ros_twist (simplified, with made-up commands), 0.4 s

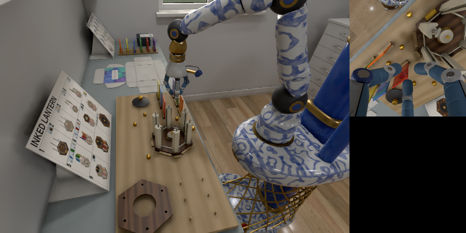R 428 -197 186, -1 0 -100, 93 38 -1, 24, tips 0 -20 146, 18 10 146, -17 10 146. Base. Camera 584 487 639, -17 -75 -64, -98 19 3

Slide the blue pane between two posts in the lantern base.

twist: {linear: {x: 0.079, y: -0.245, z: -0.014}, angular: {x: 0.00, y: 0.00, z: -0.62}}
gripper: {position: 0.026}
thumb: {thumb_x: 0.000, thumb_y: 0.000, thumb_z: 0.000}
index: {index_x: -0.004, index_y: 0.001, index_z: -0.001}
middle: {middle_x: 0.000, middle_y: 0.000, middle_z: 0.000}
cmd_vel: {linear: {x: 0.000, y: 0.000}, angular: {z: 0.000}}
